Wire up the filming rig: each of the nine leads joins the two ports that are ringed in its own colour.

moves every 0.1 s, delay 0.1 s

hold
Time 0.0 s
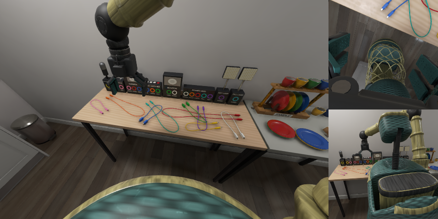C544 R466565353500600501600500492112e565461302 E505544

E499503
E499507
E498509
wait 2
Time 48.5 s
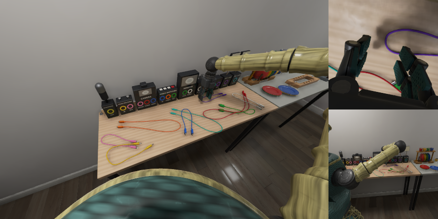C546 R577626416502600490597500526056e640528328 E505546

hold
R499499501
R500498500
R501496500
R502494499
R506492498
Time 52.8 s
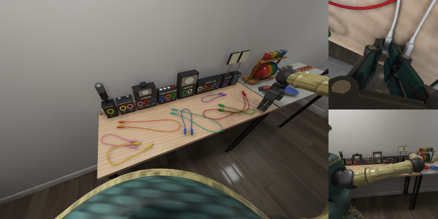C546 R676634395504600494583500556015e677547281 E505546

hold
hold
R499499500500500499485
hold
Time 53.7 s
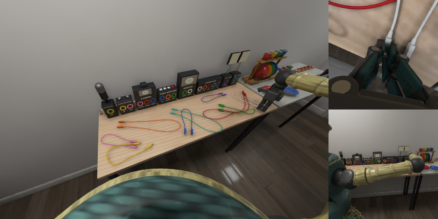C546 R676635395504600494583500556008e677547281 E505546

R496493500500504500500
R492488501500508500500
R488485502500512500500
R484481504499516500500
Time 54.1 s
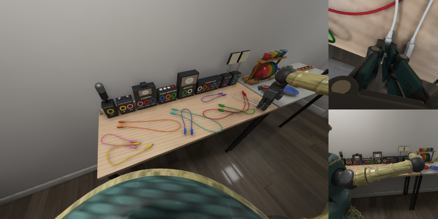C546 R674631395504600494588500548008e677546281 E505546

R479478506499520500500
R473479508500523500500e494490509
R469482511500524500500e493491511
R466488513500525501500
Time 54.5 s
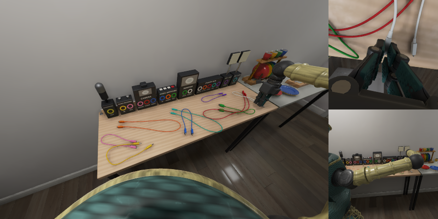C546 R664623398502600493598499518008e675542284 E505546

R463493516500526501500
R461497517500526500500
R460500517500525500500e487493522
R460503517500526500500
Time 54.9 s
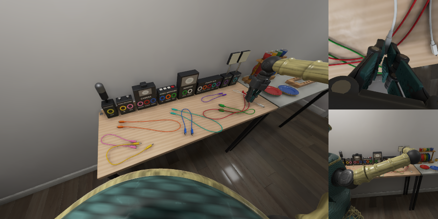C546 R648621405499600493598500480008e670536292 E505546

R461506517500526500500
R462509516500525500500
R464512514500525501500e486497521
R471516512500524501500e490502516
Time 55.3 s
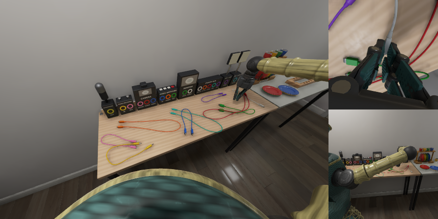C546 R631624412497600493583499444008e663533303 E505546

R477519509500522500500e491503515
R484518507501518500500
R487515505501514500500
R492510502500509500500
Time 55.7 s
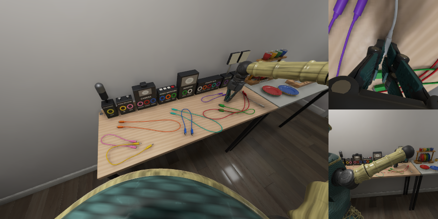C546 R622632416494600495562500422008e658534310 E505546

R496506501500505500500
hold
R499500500
hold
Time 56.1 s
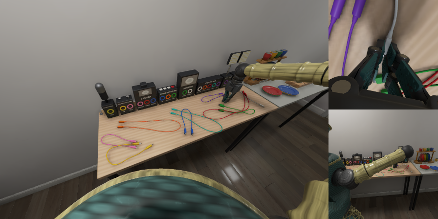C546 R620635417494600496557500418008e657534312 E505546

hold
R499499500500500500510
R499499500500501500506
hold
hold
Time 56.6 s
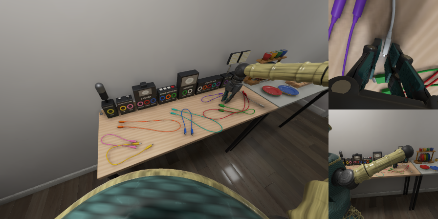C546 R620635417494600496556500417017e657534312 E505546

hold
R500497500
R500494500
R500491499
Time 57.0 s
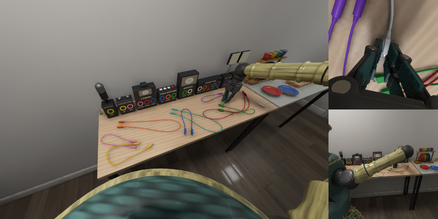C546 R620634417494600496556500417014e657534312 E505546

R499488499500499500508
R500487500
R500488501500500500538
R500490500e501499498
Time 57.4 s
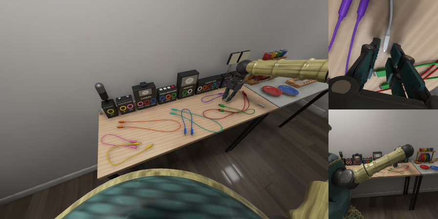C546 R621629417494600496557500418025e657532311 E505546

R500493500e502501498
hold
R500498501
hold
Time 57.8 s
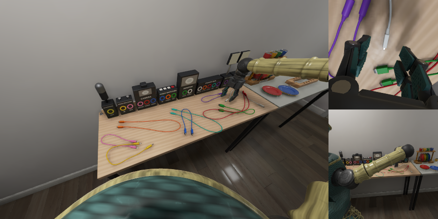C546 R621627417494600496556500417057e657531310 E505546

hold
hold
R500499500
R501497500
R504493501500498499500
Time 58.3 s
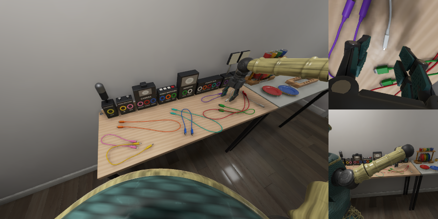C546 R621626417494600496556500417057e657531310 E505546

R508489502501495499500
R514485503502492498500
R522482505502488498500
R531482508503484497500e505502493
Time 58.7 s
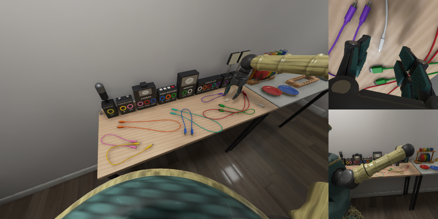C546 R626621418496600497564500423057e658530309 E505546

R539485510505480496500e508505491
R547491512506476495500e509507491
R550497513507474495500e510510491
R548507512507475496500e512516490
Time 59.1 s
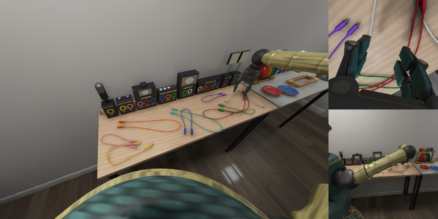C546 R645616423502600504585501448057e661531305 E505546

R545514512507476496500
R541518511507479497500
R532519508505484498500
R521515506503489499500
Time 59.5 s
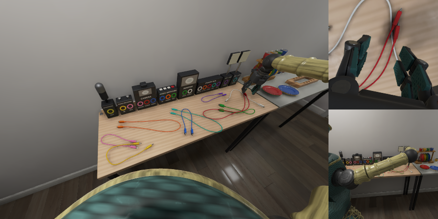C546 R664622428503599514598500479057e665539302 E505546

R513511504502493499500
R507506502502496499500
R503503501
R501501500
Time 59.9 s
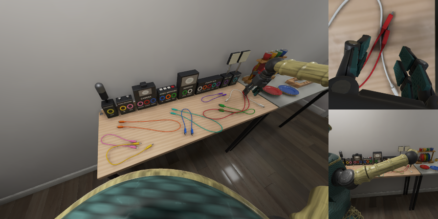C546 R669626430502599517599500489057e666542303 E505546

R499500500500500500500
hold
hold
R499499500500499500460
R499500500500497500460
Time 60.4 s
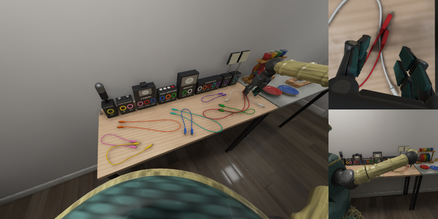C546 R670627430502599517599500489057e666543303 E505546

R499502500500497500460
R499504500500497499470e502507500
R499507501500496499500e501507501
R499510502500497500500
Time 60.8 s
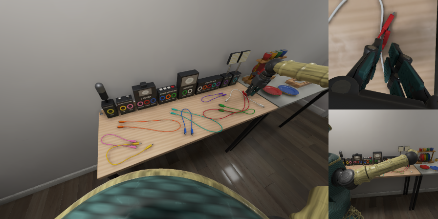C546 R669628430502599517600499494016e666544303 E505546

R499511502500498500500
R498510502
R499508502
R499506501
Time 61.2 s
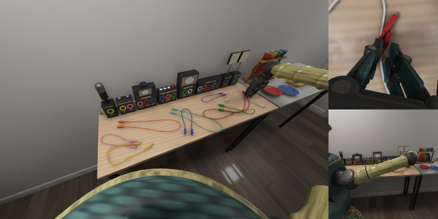C546 R669632431501599517600499497015e666546304 E505546

hold
hold
R500499500501500500485
hold
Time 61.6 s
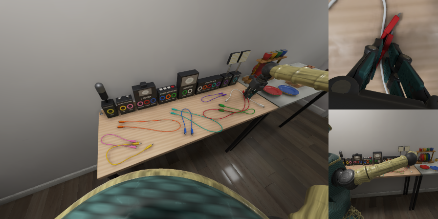C546 R669634431501599517600499497015e665547305 E505546

hold
hold
hold
hold
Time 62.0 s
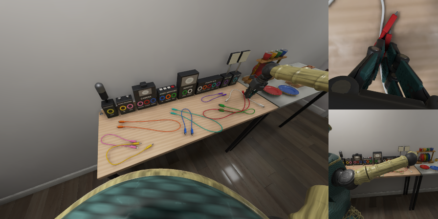C546 R669634431501598518600500497008e666547305 E505546

hold
R499498499
R499496499
R498492500
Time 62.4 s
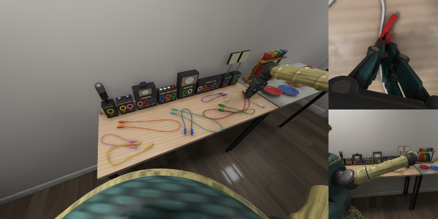C546 R669634431501598518600500497008e666547304 E505546

R497486500500500501500
R494478498499499502500
R491469497499499504500
R483459495500499507500e504492491
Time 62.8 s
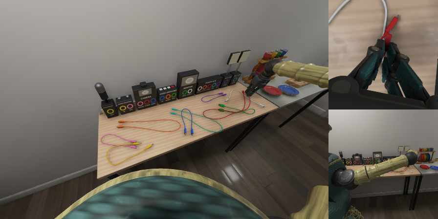C546 R668627431499599517600502498008e666544303 E505546

R475451493499498510500e505493487
R465447490498497514500
R456444488498497518500
R448446486498496522500
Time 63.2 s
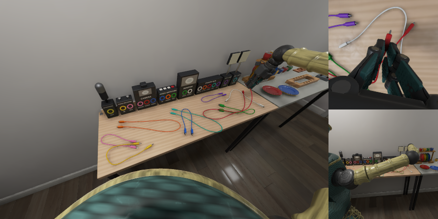C546 R655606427481597516598519501008e667540299 E505546

R443450484498495525500e505501491
R440462483497495526500e506509494
R438472483497495527500
R436481483497495528500
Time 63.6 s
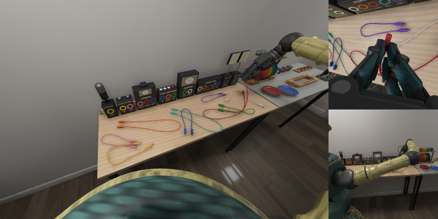C546 R631587420448585511585552505008e670540294 E505546

R435487483496495529500
R436495483496495528500e506524500
R436500484496495527500e505527501
R435502483496496528500
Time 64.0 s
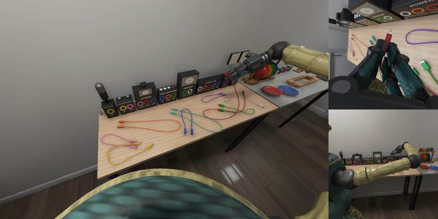C546 R603582413419558502558581507008e672547293 E505546

R435502483496496527500
R435502483496496524500
R434503483496496522500
R433504482497496518500e495523515
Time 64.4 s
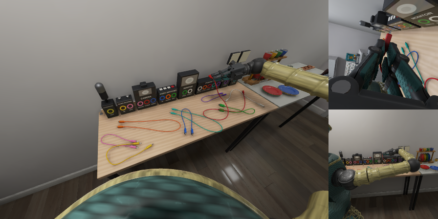C546 R575583405403525494524597504008e672556296 E505546

R433504482497496515500
R433506483498497511500
R433510483498498507500
R433516482499498503500
